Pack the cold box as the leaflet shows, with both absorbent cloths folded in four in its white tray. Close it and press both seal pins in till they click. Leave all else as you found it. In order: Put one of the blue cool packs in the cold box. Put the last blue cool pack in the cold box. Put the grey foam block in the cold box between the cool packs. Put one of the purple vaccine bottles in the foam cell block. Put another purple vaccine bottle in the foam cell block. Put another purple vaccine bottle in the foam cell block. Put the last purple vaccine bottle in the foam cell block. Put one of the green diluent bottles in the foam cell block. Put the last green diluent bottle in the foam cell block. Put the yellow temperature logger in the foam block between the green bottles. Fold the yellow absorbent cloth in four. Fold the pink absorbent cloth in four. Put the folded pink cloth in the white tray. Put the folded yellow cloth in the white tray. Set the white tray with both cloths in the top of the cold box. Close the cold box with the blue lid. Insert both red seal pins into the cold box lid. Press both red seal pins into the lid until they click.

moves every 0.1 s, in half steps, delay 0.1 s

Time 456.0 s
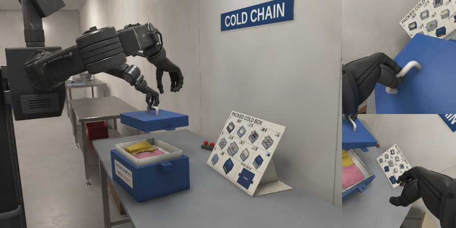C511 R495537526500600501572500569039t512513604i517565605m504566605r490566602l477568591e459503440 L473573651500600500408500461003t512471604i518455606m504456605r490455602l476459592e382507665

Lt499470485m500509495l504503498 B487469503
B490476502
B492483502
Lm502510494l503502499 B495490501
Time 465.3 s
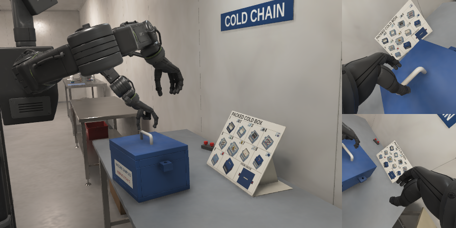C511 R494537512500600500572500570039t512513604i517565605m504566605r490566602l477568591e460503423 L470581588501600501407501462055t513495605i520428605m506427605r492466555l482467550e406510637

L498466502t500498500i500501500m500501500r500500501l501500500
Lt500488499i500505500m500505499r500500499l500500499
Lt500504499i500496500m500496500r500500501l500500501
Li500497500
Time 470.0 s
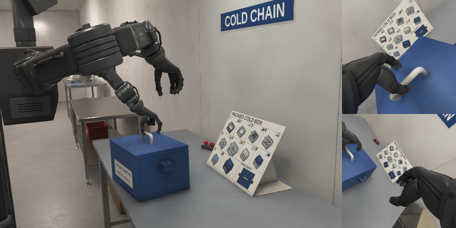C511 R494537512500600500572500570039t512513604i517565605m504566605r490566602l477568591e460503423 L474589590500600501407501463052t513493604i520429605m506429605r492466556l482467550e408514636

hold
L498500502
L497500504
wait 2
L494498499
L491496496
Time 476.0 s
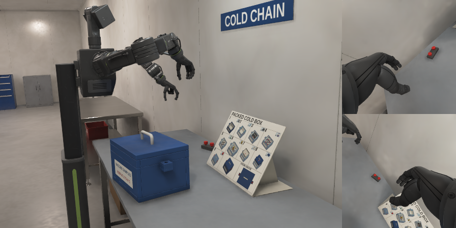C511 R514537660500600500576500565039t512513604i517565605m504566605r490566602l477568591e473503573 L495574738500600501405501469052t513493604i520429605m506429605r492466556l482467550e432506790

R496540499e502540502 L496538499e500542500
R498554502e502552502 L498554502e502554500
R498566502e502560500 L498566502e504564499
R498564502e502558500 L498564502e504562499
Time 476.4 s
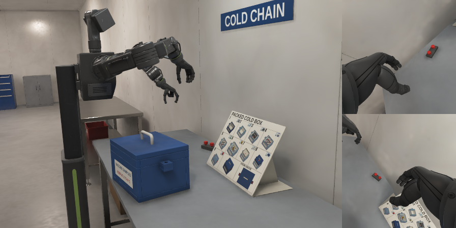C511 R513543660500600500576500565039t512513604i517565605m504566605r490566602l477568591e473509573 L495580738500600501405501469052t513493604i520429605m506429605r492466556l482467550e432512790

R498556500e502554500 L498556500e502556498
R498550500e502552502 L498550500e502552498
R496552499e502554502 L496552499e502554498
R496552499e502554502 L496554499e500556500
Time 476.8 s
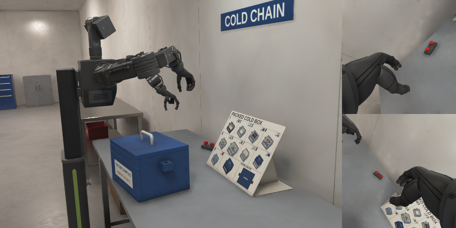C511 R514553660500600500576500565039t512513604i517565605m504566605r490566602l477568591e473518573 L495590738500600501405501469052t513493604i520429605m506429605r492466556l482467550e432521790

R498554500e502556502 L498556500e500558500
R498554500e502556502 L498554502e500558500
R498554502e502556502 L498554502e500556500
R496554501e502556502 L498554502e500556500
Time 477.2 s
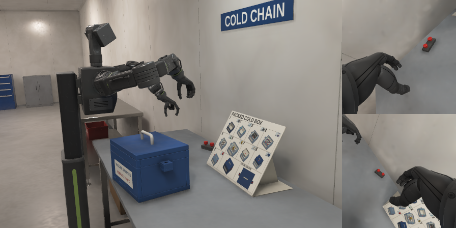C511 R514562660500600500576500565039t512513604i517565605m504566605r490566602l477568591e473528573 L495599738500600501405501469052t513493604i520429605m506429605r492466556l482467550e432531790

R496548501e502554502 L498550500e500554500
R498538500e502548502 L498538500e500544500
R498522500 L498522500e500526498
Le500512500
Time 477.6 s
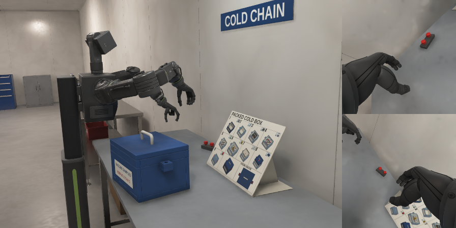C511 R514571660500600500576500565039t512513604i517565605m504566605r490566602l477568591e473537573 L495608738500600501405501469052t513493604i520429605m506429605r492466556l482467550e432539790

hold
hold
hold
hold
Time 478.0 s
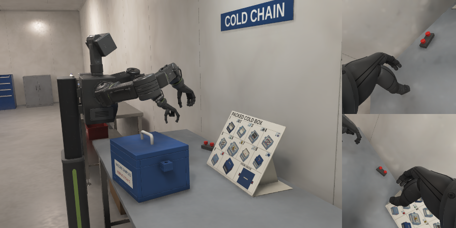C511 R513572660500600500576500565039t512513604i517565605m504566605r490566602l477568591e473538573 L495609738500600501405501469052t513493604i520429605m506429605r492466556l482467550e432541790

Ri500501500
Rt500496501i501506502m500503501r500497499
Rt500488501i501512502m500510501r500482491l502490499
Rt500481500i502519500m501518501r501469475l504473489
Rt500481498i502517497m502520499r502472461l505466472
Rt500487498m502515499r502485463l503476462
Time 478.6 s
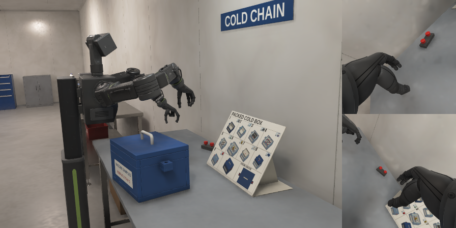C511 R513572660500600500576500565061t512503606i519578607m504575606r490549593l479556590e473538573 L495609738500600501405501469052t513493604i520429605m506429605r492466556l482467550e432541790

Rr501497477
Ri500504499l500499487
Rr500500497l501500496
Rl501500497 L502500498t500496500i500504500m500504500
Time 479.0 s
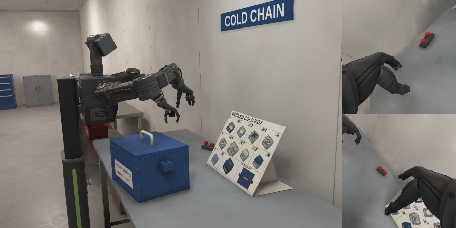C511 R514572660500600500576500565080t512490603i520586605m506589606r492534557l482532553e473538573 L495609738500600501405501469052t513493604i520429605m506429605r492466556l482467550e432541790

Rl500501498 L516506493t500493500i500503500m500503500r500500499l501500499
Rl500500499 L534512484t500499500i500501500m500501500r500499500l501500500
L558520474t500495500i500502500m500502500r500499500
L576526465500502500500t500501500i500501500m500501500r500500501
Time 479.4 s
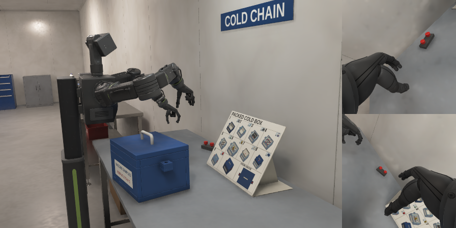C511 R513572660500600500576500565080t512490603i520588605m506590606r492534556l482533551e473538573 L498610737500600501405501469044t513489605i520432605m506431605r492466555l482467550e434541789

L587530461
L589532460t500501500
L589532460498502498500e562526430
L589532460
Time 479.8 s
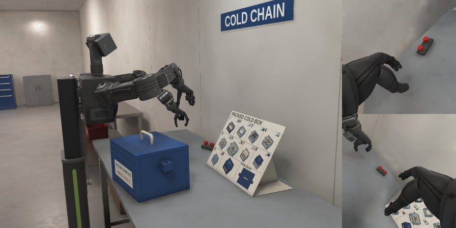C511 R514572660500600500576500565080t512490603i520588605m506590606r492534555l482532551e473538573 L511615731499600501405500469044t513489605i520432605m506432605r492466556l482467550e444545780

L589530460
L589530460
L587530461
L580530464498502498500
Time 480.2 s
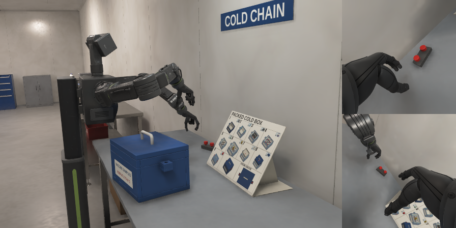C511 R514572660500600500576500565080t512490603i520588605m506590606r492534555l482532551e473538573 L526620724499600500405499470044t513489605i520432605m506432605r492466556l482467550e453550768

L565530469
L551528477
L542526481
L536524484
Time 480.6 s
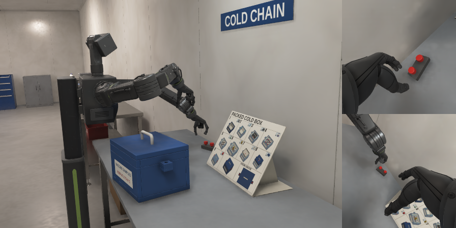C511 R514572660500600500576500565080t512490603i520588605m506590606r492534555l482532551e473538573 L539625719499600500404499471044t513489605i520432605m506432605r492466556l482467550e459557756

L527520487
L520514492
hold
L502502498
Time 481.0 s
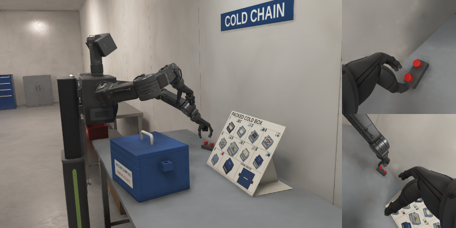C511 R514572660500600500576500565080t512490603i520588605m506590606r492534555l482532551e473538573 L544629716499600500404499471044t513489605i520432605m506432605r492466556l482467550e461561749

hold
hold
L498504502
L498510502
L498520500502500500500
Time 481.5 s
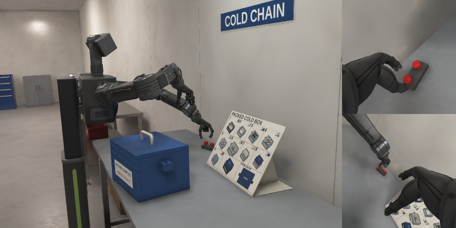C511 R514572660500600500576500565080t512490603i520588605m506590606r492534555l482532551e473538573 L545630716500600500404500471044t513489605i520432605m506432605r492466556l482467550e461561748

L498526500e501512482
L496530499
L496528501
L496522501
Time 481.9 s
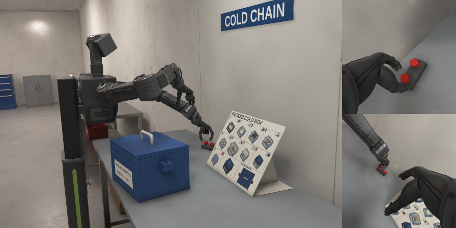C511 R514572660500600500576500565080t512490603i520588605m506590606r492534555l482532551e473539573 L545634716500600501404500471044t513489605i520432605m506432605r492466556l482467550e461563746

L498516502
hold
L498504502
hold
